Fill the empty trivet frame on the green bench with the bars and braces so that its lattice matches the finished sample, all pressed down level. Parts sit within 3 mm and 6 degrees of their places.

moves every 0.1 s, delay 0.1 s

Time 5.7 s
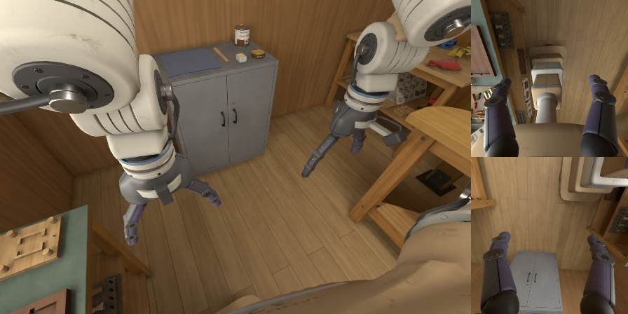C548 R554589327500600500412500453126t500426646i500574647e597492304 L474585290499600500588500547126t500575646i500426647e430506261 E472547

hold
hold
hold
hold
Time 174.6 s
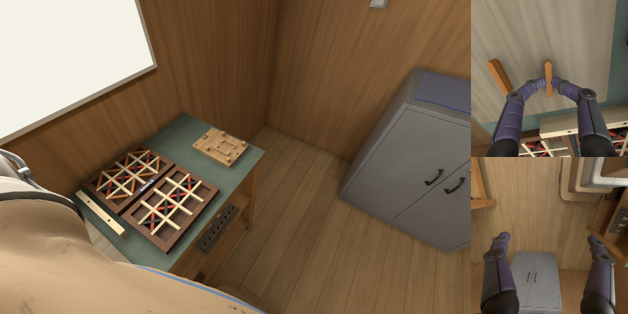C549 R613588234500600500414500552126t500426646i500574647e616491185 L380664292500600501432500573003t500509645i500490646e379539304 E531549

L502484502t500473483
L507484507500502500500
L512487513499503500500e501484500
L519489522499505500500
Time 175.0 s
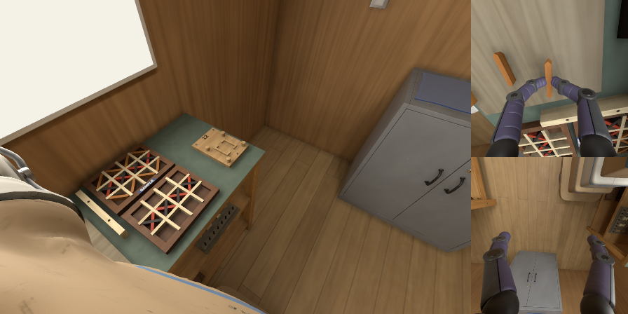C549 R613588234500600500414500552126t500426646i500574647e616491185 L383659295500600500434500575003t500509645i500490646e380533305 E531549

L526489530500506499500
L531493535499507499500
L533496538499508500500
L534498539499509500500
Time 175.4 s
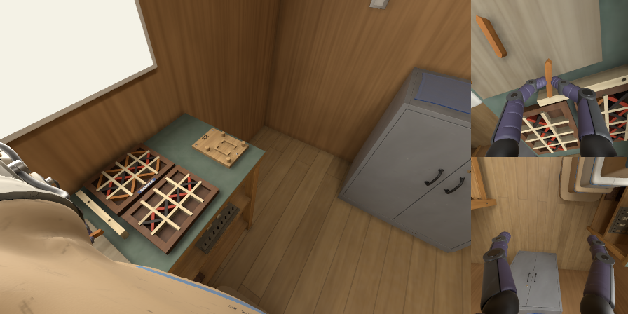C549 R613588234500600500414500552126t500426646i500574647e616492185 L396656311501600499442501582003t500509645i500490646e381532306 E531549

L533499539500508499500
L532499539500508500500
L533499539499508500500
L533500539499508500500
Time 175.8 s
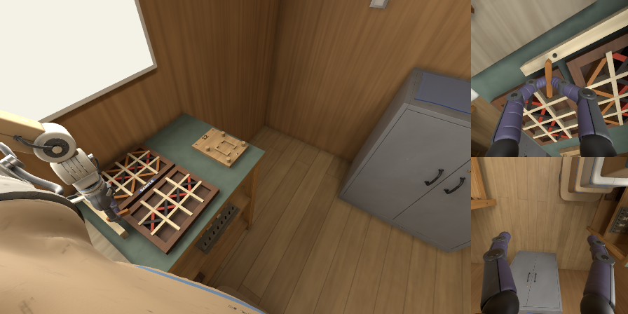C549 R613588234500600500414500552126t500426646i500574647e616492185 L410656328501600498453502588003t500509645i500490646e382543308 E531549

L533501539499508500500
L532503537499508500500
L533503537500508500500
L534502538500509501500
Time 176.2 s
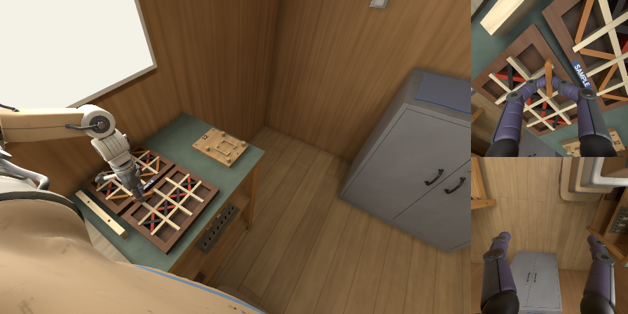C549 R613588234500600500414500552126t500426646i500574647e616492184 L424658346502600497464504593003t500509645i500490646e391562314 E531549

L533500538499509501500e543521527
L532500535499508500500e544508529
L528500533500507500500e543502526
L522501527501505501500
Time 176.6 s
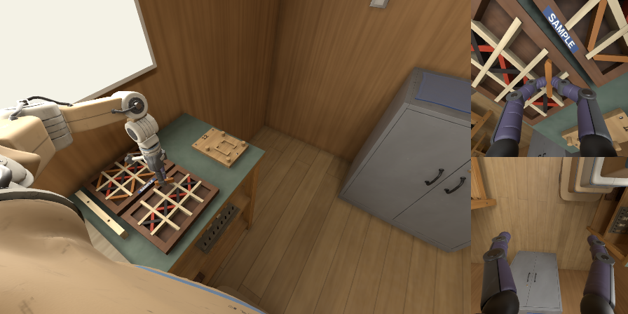C549 R613588233500600500414500552126t500426646i500574647e616491184 L437658362502600494476506597003t500509645i500490646e409567325 E531549

L517502521501504501500
L511503513501503500500
L506502506
L502500502
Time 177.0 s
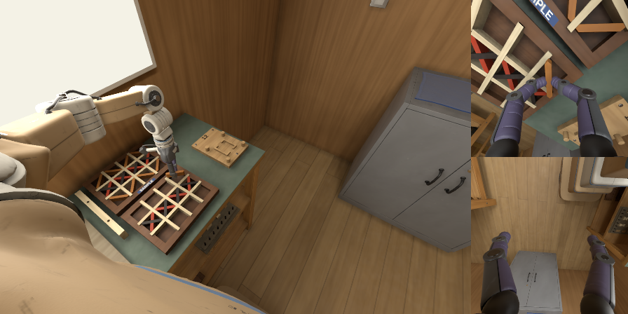C549 R613588233500600500414500552126t500426646i500574647e616491184 L443660368501600495480506598003t500509645i500490646e420568330 E531549

hold
hold
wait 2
L500501498
L499503498
